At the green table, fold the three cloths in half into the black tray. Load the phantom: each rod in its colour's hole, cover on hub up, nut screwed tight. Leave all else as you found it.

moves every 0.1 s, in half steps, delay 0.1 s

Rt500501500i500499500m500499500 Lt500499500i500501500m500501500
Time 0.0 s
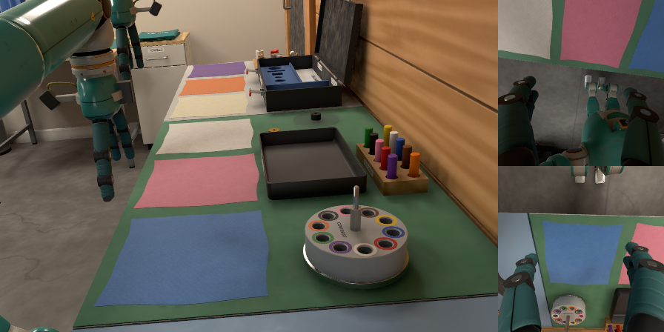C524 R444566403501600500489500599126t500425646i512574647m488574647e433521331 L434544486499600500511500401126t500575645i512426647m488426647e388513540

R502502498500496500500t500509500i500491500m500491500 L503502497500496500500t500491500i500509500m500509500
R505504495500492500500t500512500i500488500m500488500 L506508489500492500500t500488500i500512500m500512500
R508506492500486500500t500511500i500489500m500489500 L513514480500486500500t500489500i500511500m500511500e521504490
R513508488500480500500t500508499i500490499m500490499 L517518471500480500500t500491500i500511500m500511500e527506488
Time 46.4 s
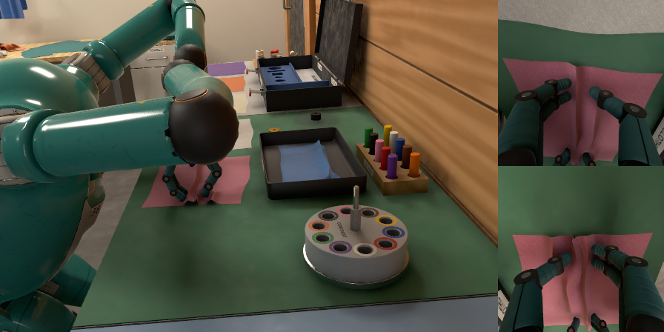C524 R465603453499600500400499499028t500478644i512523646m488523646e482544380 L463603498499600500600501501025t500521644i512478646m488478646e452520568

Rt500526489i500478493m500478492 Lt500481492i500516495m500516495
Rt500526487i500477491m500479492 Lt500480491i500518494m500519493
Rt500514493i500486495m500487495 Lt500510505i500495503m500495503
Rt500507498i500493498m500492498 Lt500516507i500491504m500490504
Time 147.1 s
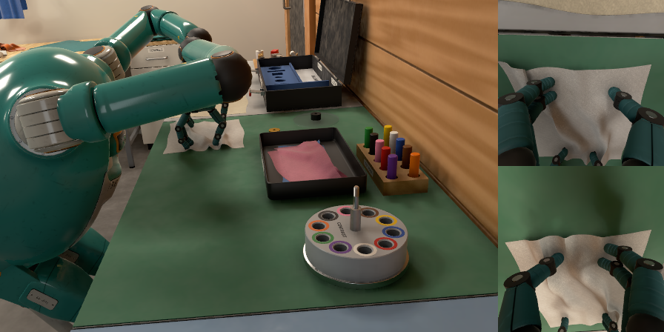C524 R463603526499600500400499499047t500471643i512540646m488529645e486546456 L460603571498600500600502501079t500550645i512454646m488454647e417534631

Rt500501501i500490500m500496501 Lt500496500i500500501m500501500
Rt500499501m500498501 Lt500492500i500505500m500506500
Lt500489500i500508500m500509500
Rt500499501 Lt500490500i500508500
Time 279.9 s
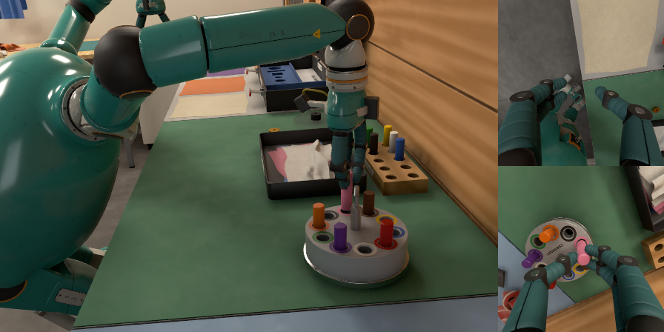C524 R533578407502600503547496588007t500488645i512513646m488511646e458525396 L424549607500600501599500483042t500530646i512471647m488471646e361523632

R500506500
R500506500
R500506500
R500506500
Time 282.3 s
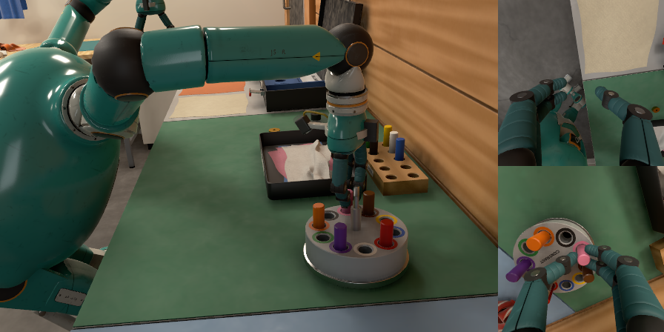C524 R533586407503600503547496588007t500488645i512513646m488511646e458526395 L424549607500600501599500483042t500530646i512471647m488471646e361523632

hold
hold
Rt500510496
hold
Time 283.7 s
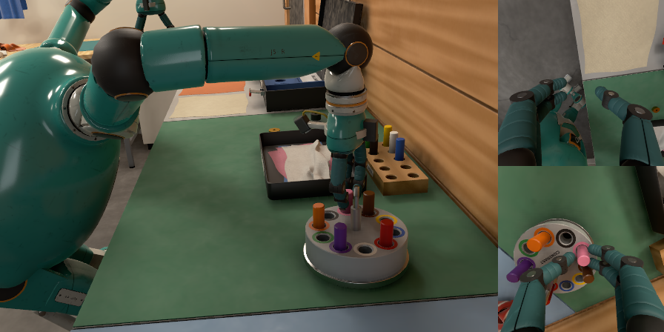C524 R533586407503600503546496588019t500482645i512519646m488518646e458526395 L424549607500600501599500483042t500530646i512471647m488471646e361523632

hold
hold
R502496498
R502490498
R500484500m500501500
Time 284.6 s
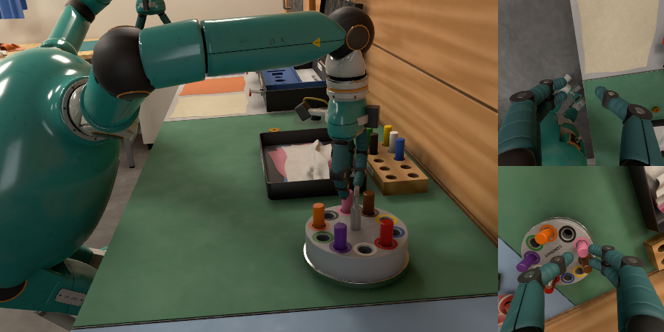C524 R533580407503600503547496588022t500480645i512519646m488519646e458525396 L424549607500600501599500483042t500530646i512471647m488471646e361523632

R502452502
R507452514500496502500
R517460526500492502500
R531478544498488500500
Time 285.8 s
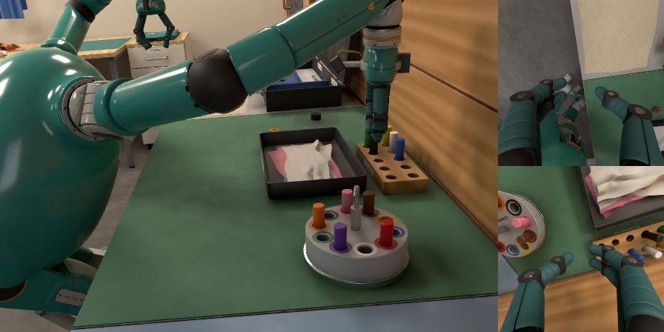C524 R554569438500600502517498599022t500480645i512519646m488519646e490539415 L424549607500600501599500483042t500530646i512471647m488471646e361523632

R541508564498482500500
R538510560498486500500
R535512553498490500500
R534516550500492500500
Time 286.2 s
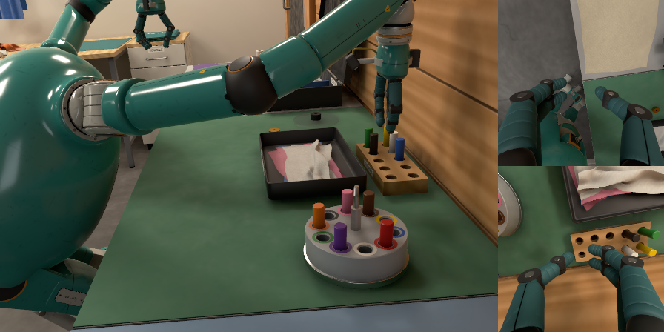C524 R563571452500600500506500600022t500480645i512519646m488519646e500544429 L424549607500600501599500483042t500530646i512471647m488471646e361523632

R534518550500492500500
R534518550498490500500
R534518550498490500500
R531520546500492498500
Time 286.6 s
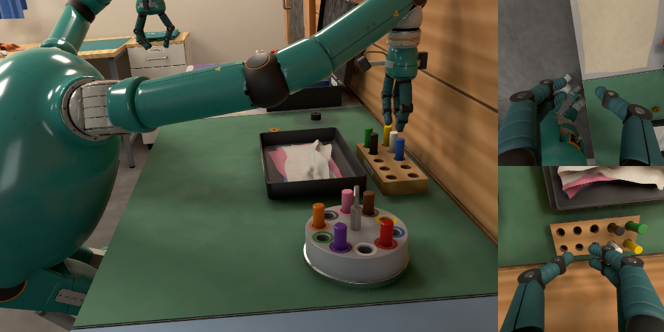C524 R571575463499600500499500600022t500480645i512519646m488519646e505545444 L424549607500600501599500483042t500530646i512471647m488471646e361523632

R524522538500494498500
R516524522
R506524510
R502518500500500500500
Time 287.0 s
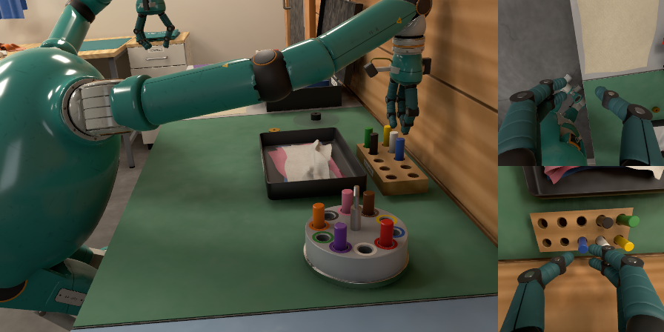C524 R574580468500600500496500600022t500480645i512519646m488519646e506546450 L424549607500600501599500483042t500530646i512471647m488471646e361523632

R500512498
R500506500
hold
hold
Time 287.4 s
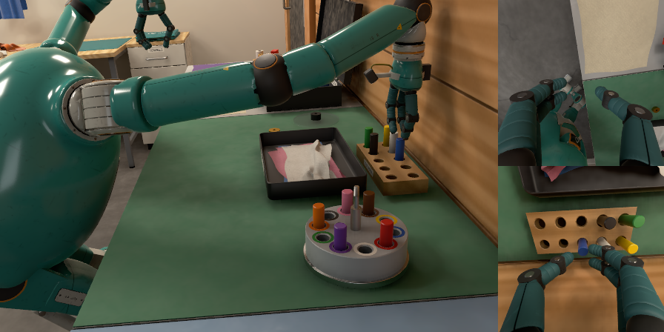C524 R574581468500600500496500600022t500480645i512519646m488519646e507547450 L424549607500600501599500483042t500530646i512471647m488471646e361523632

R500504500
R498508500
R498512500
R500514500e498502489 Le500500500
R500516500
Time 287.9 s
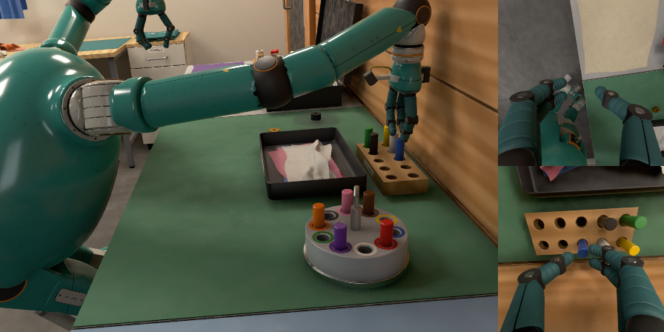C524 R574583468500600500496500600022t500480645i512519646m488519646e506548448 L424549607500600501599500483042t500530646i512471647m488471646e361523632

R500516500
R500518500
R500516500
R500512500
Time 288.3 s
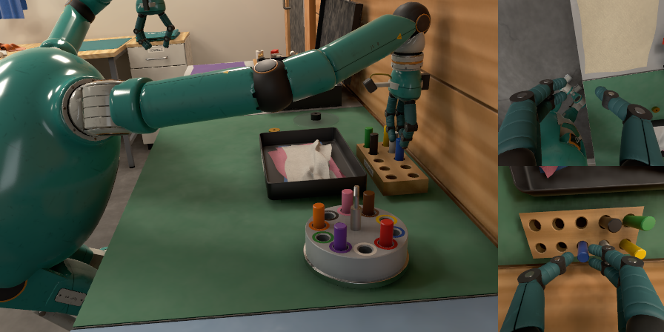C524 R574587468500600500496500600022t500480645i512519646m488519646e506550446 L424549607500600501599500483042t500530646i512471647m488471646e361523632

R500508500
hold
R500502500
hold
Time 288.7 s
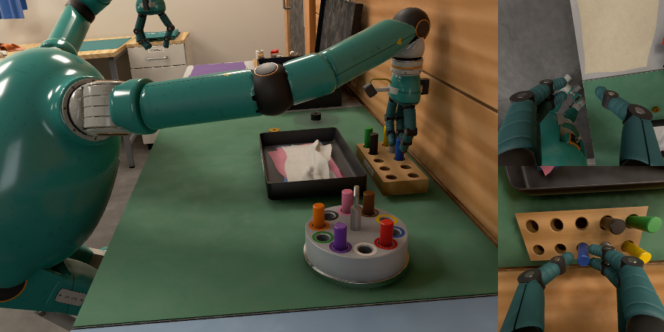C524 R574588468500600500496500600022t500480645i512519646m488519646e506550446 L424549607500600501599500483042t500530646i512471647m488471646e361523632

hold
Rt500504500i500497500m500497500
Rt500505500i500496500m500496500
hold
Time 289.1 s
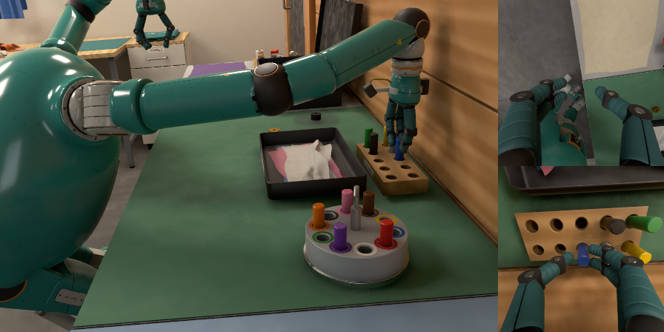C524 R574589468500600500496500600021t500481645i512518646m488519646e506550446 L424549607500600501599500483042t500530646i512471647m488471646e361523632

Rt500505500i500496500m500496500
Rt500505500i500496500m500496500
Ri500496500m500496500
Rt500501500i500500501m500500501
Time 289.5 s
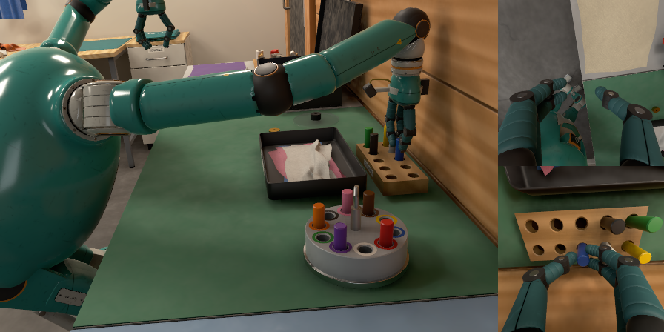C524 R574589468500600500496500600011t500487646i512514647m488515647e506550446 L424549607500600501599500483042t500530646i512471647m488471646e361523632

Rt500505498i500497499m500497499
Rt500510495i500493497m500493497
Rt500513494i500490496m500490496
Ri500491496
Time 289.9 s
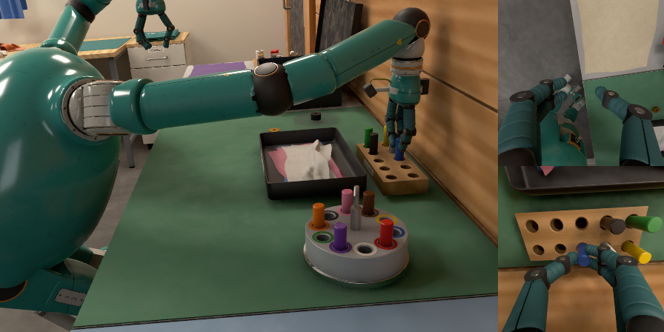C524 R574589468500600500496500600009t500488645i512513646m488514647e506550446 L424549607500600501599500483042t500530646i512471647m488471646e361523632

Rt500512495i500490496m500490496
hold
hold
R500494500
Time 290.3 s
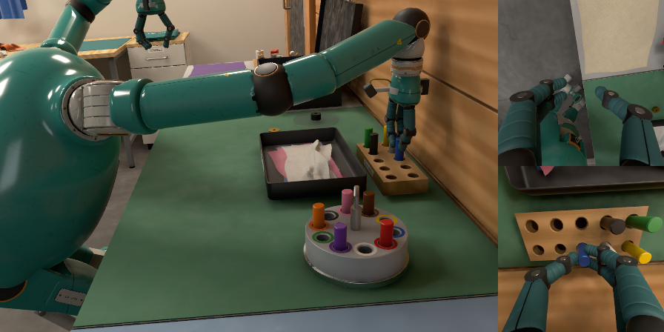C524 R574589468500600500496500600007t500489645i512512646m488514646e506550446 L424549607500600501599500483042t500530646i512471647m488471646e361523632

R500488500
R500482500
R500476502
R500472502500498500500
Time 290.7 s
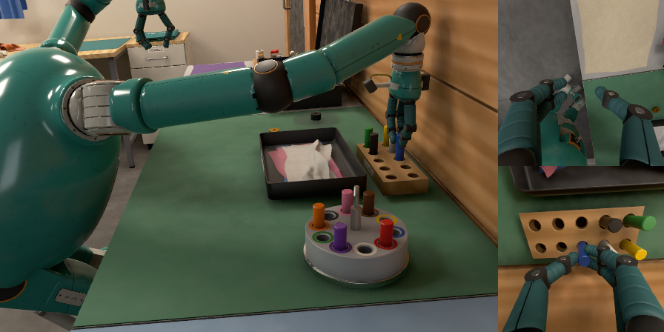C524 R574586468500600500496500600007t500489645i512512646m488514646e506549447 L424549607500600501599500483042t500530646i512471647m488471646e361523632

R500470498
R501466488
R499462475
R498460463
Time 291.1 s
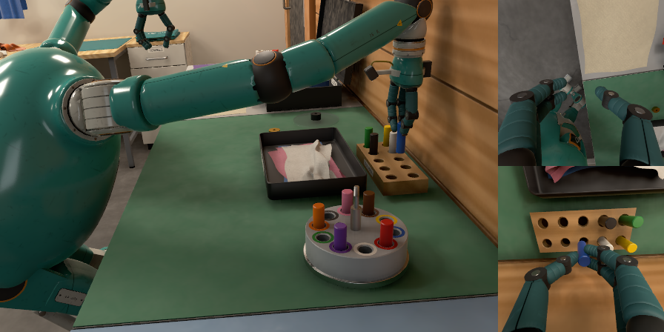C524 R574578467500600500495500600007t500489645i512512646m488514646e506546449 L424549607500600501599500483042t500530646i512471647m488471646e361523632

R496462454
R490470444500496500500
R482480435500492500500
R477488427500490500500
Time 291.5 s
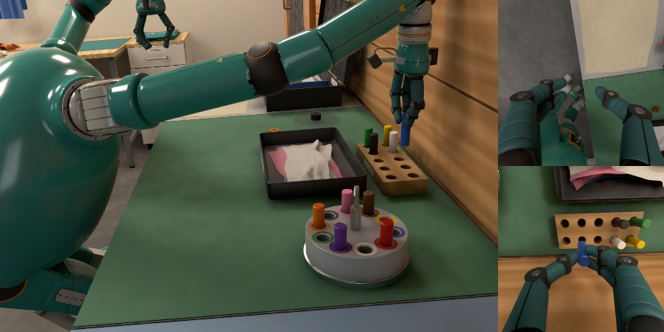C524 R572571454500600500493500600007t500489645i512512646m488514646e504541442 L424549607500600500599500483042t500530646i512471647m488471646e361523632

R473490428500490500500
R473492428502490500500
R473494428502490500500
R473494428502490500500
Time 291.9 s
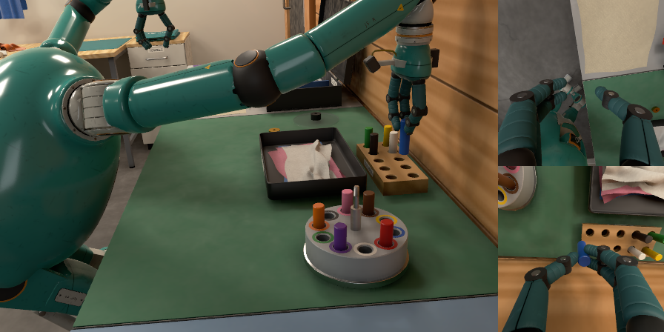C524 R566569440500600501486499599007t500489645i512512646m488514646e500542431 L424549607500600500599500483042t500530646i512471647m488471646e361523632

R473492428502490498500
R473494428500490498500
R472496430500490500500
R475496435502490500500
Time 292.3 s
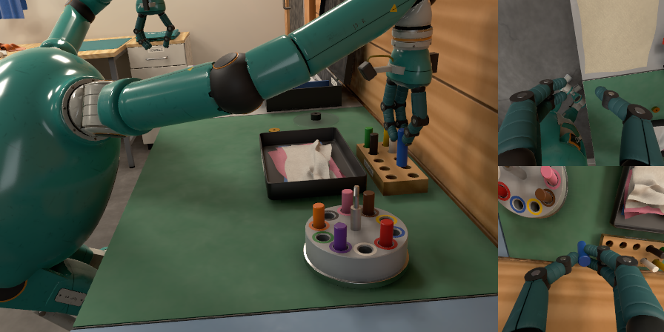C524 R559568422500600501477499597007t500489645i512512646m488514646e491540417 L424549607500600500599500483042t500530646i512471647m488471646e361523632

R478498440502492500500
R478500442500492500500
R478500442500492500500t500511496m500489496
R478500442500492500500
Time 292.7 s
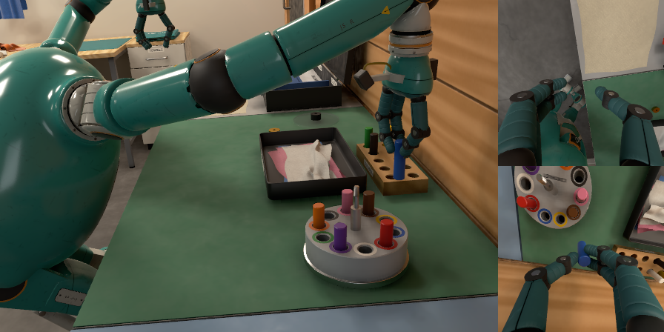C524 R554568409500600502471498596007t500489645i512512646m488514646e485537410 L424549607500600500599500483042t500530646i512471647m488471646e361523632

R478502444500492500500
R478502442500492500500
R478500442500492500500
R479504446500492500500
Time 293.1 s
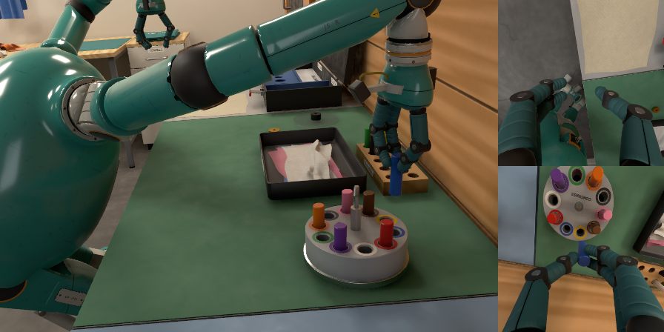C524 R549568396500600503465497594007t500489645i512512646m488513646e480533407 L424549607500600501599500483042t500530646i512471647m488471646e361523632

R482510453500492500500e485498486
R490518471
R498526491
R498528500
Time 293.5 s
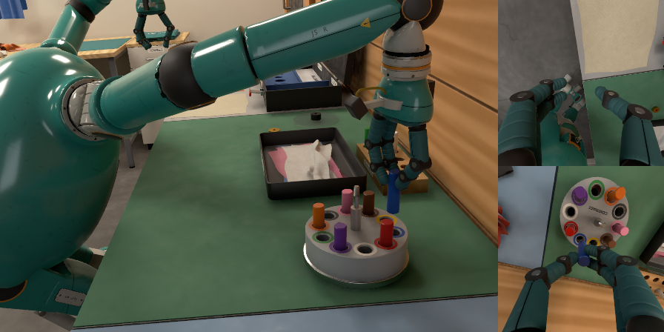C524 R547572389500600503461497592007t500489645i512512646m488513646e477533404 L424549607500600501599500483042t500530646i512471647m488471646e361523632

R500524500
R500520500
R500514500
R500506500
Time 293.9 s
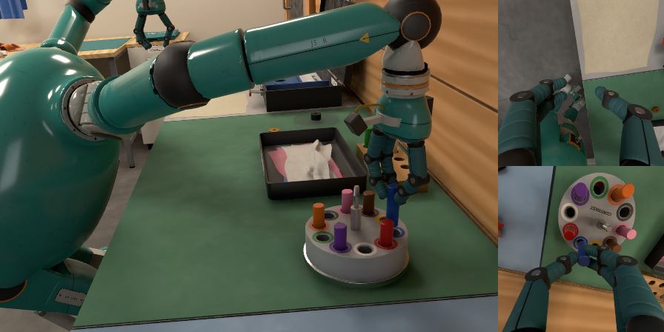C524 R547576389500600503461497592007t500489645i512512646m488513646e476532403 L424549607500600501599500483042t500530646i512471647m488471646e361523632

hold
hold
R500502500
R502504500
R502504498
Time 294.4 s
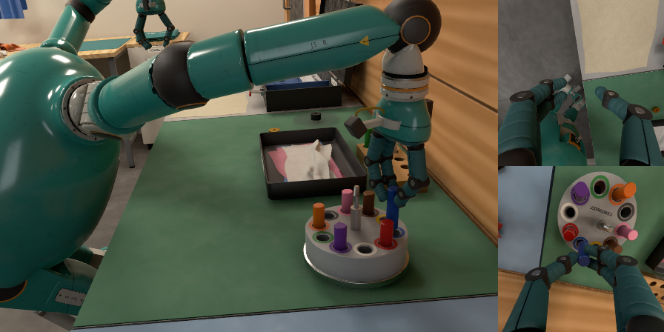C524 R547577389500600503461497592007t500489645i512512646m488513646e476532403 L424549607500600501599500483042t500530646i512471647m488471646e361523632

R502506498
R502508498
R502506498
R500506498498500500500
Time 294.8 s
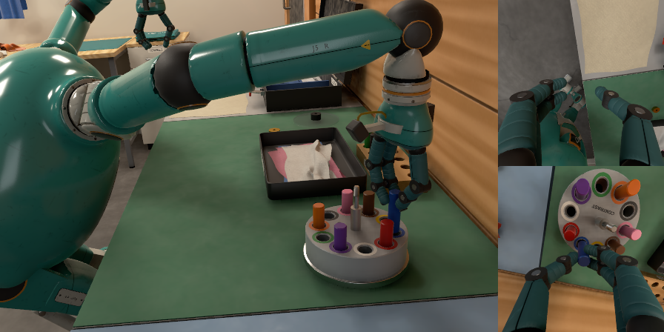C524 R547578389500600503461497592007t500489645i512512646m488513646e476533403 L424549607500600501599500483042t500530646i512471647m488471646e361523632

R500508500
R500506500
R500506500
R500506500
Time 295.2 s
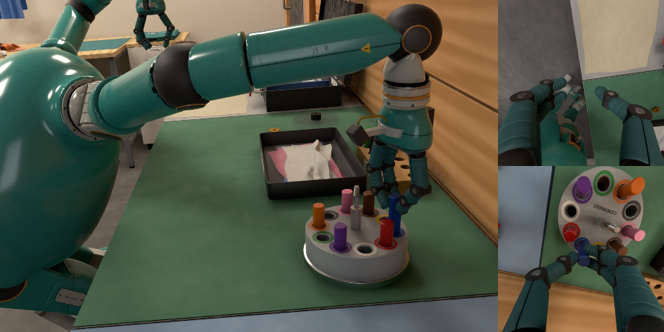C524 R547580389500600502461498592007t500489645i512512646m488513646e476533403 L424549607500600501599500483042t500530646i512471647m488471646e361523632

R500506500
R500506500
R500506500
R500506500
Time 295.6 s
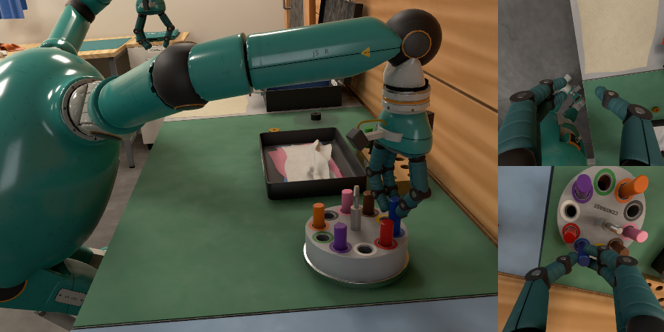C524 R547581389500600502461498592007t500489645i512512646m488513646e475533403 L424549607500600501599500483042t500530646i512471647m488471646e361523632

R500508500
R500508500
R500506500
R500506500
